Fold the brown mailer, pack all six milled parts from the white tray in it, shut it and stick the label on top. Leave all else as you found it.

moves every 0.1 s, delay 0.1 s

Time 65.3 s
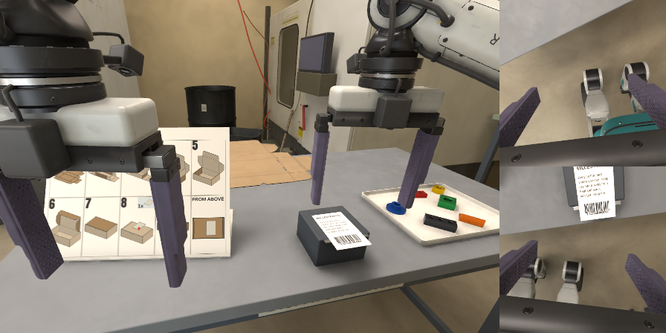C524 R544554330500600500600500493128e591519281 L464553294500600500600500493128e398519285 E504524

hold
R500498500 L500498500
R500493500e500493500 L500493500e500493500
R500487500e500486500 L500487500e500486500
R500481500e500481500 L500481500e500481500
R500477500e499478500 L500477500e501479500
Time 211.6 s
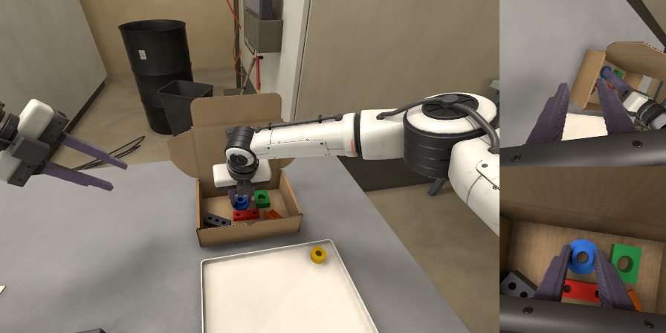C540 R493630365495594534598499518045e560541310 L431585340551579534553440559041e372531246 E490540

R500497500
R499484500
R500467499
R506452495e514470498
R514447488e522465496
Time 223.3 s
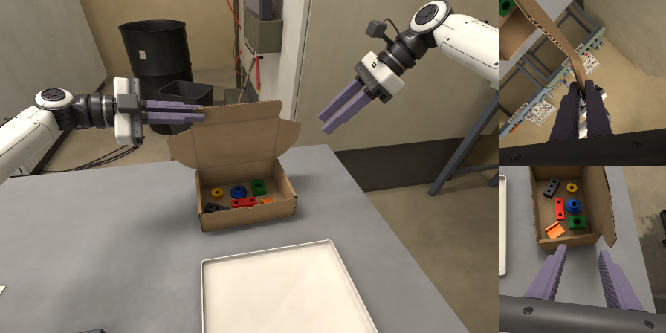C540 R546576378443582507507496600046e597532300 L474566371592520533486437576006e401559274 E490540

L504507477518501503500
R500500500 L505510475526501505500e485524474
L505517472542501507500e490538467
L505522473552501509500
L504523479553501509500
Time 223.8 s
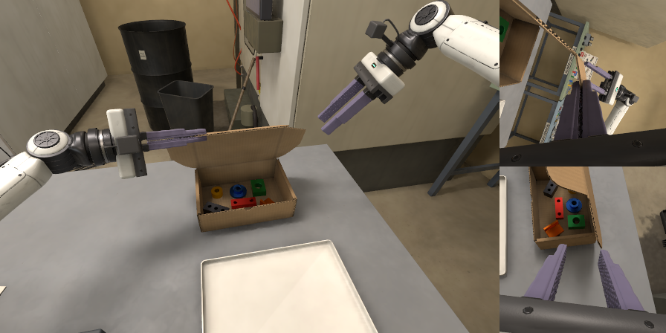C540 R546576378442582507507496600046e597532300 L476573358591510541493408538002e391574259 E490540

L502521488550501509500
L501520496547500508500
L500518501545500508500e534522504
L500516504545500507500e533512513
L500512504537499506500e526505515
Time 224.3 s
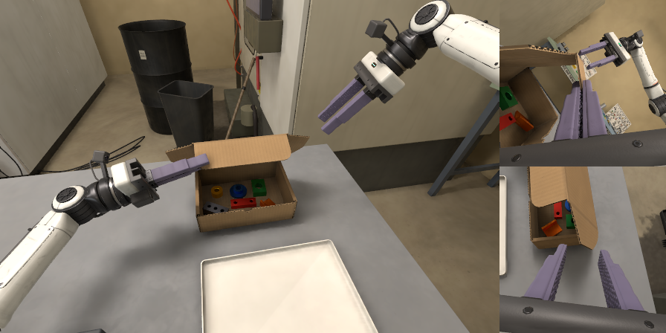C540 R546576378443582507507496600046e597532300 L477584352591487538509414450002e405595252 E490540

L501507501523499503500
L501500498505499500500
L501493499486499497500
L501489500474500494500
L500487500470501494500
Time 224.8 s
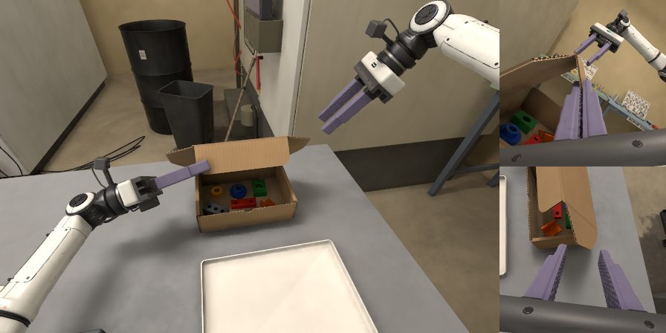C540 R546576378443582507507496600046e597532300 L477586353592482536513429431002e410596254 E490540

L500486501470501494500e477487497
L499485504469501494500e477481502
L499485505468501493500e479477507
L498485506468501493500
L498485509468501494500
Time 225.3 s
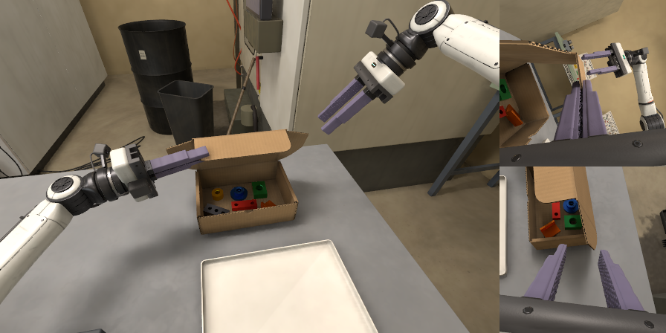C540 R546576378443582507507496600046e597532300 L477579355590495543503402483002e398588253 E490540

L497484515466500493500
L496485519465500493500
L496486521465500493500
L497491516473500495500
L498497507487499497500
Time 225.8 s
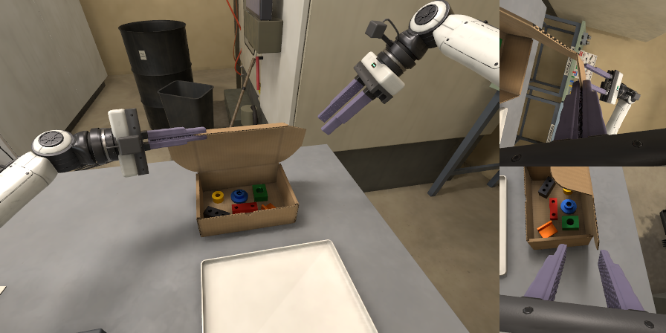C540 R546576378443582507507496600046e597532300 L475571363591512539492411545002e395571265 E490540

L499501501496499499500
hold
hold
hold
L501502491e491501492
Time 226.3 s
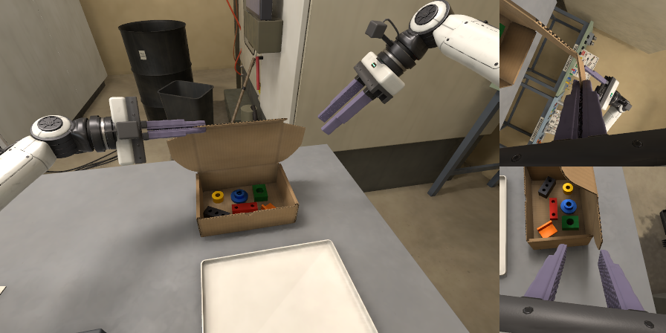C540 R546576378443582507507496600046e597532300 L475569365592514537490418556002e395568267 E490540

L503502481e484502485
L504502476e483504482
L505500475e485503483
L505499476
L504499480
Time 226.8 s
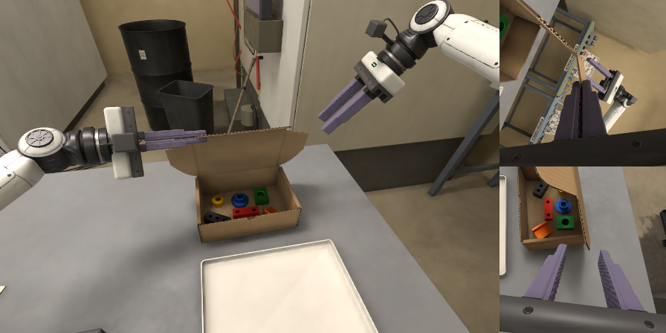C540 R546576378443582507507496600046e597532300 L477570354591515539489418556002e388569260 E490540

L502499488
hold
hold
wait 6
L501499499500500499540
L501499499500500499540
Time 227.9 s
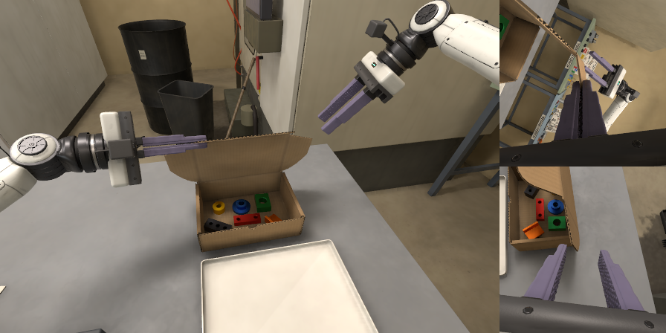C540 R546576378443582507507496600046e597532300 L477570350591515538490418556002e386570256 E490540

L500499500501501500540
L500499500501501500540
L500500500500500500540
L500500500500500500529
L500500500500500500500
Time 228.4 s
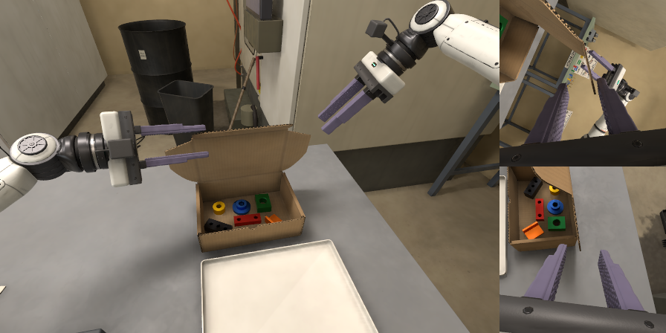C540 R546576378443582507507496600046e597532300 L478570350591514538490417556042e386570256 E490540

hold
hold
hold
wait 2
L495500498
L486498495
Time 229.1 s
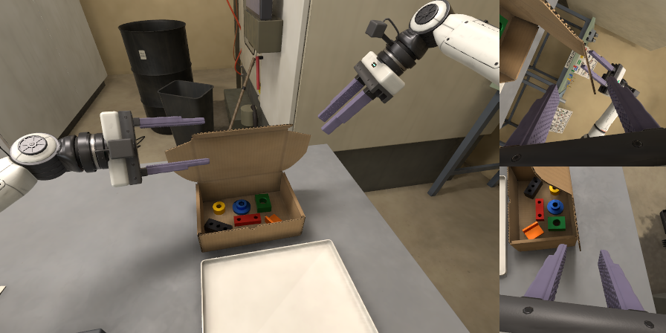C540 R546576378443582507507496600046e597532300 L478569350591514538490417556070e386570256 E490540

L474496489
L463494484
L465495487504501503500
L480499495511503510500
L491503503519505518500e497488503
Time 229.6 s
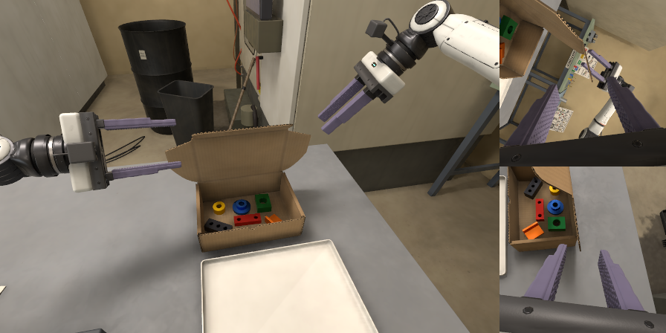C540 R546576378443582507507496600046e597532300 L464567345591515538491416554070e379568248 E490540

L493504507525507524500
L492506507528509527500
L491506507529511529500
L491506507529513529500
L491505507528515529500
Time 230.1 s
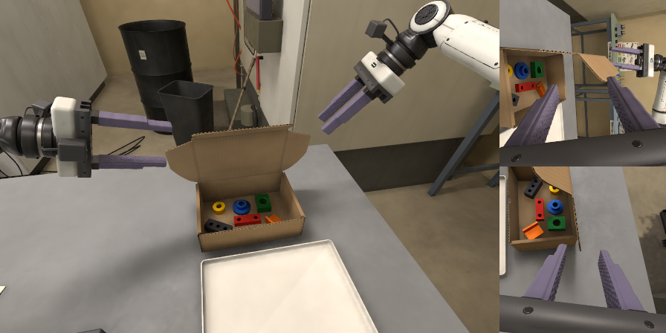C540 R546576378443582507507496600046e597532300 L459570347585537537536407509070e379562252 E490540

L491506508526517528500e505484514
L491505508525519528500
L492505507525521528500
L491506507524523528500
L491506507522524528500
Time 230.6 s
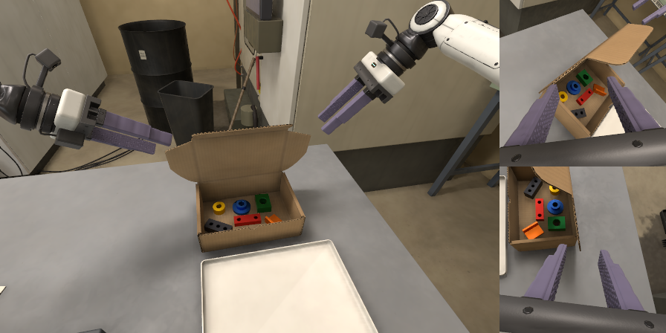C540 R546576378443582507507496600046e597532300 L454573351571560535569447450070e383555259 E490540

L491505508520525528500
L492505507517525525500
L494504505514522521500
L495503504509515514500
L498501502504506506500
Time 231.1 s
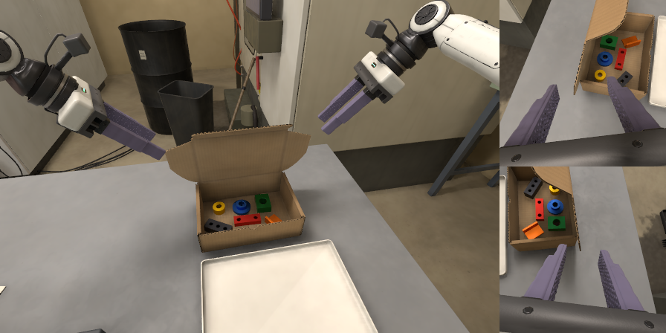C540 R546576378443582507507496600046e597532300 L449576355553579531548502412070e389548267 E490540

hold
L500501499500500500500
hold
L500500500
R496503495503499500524 L503505502500500500500
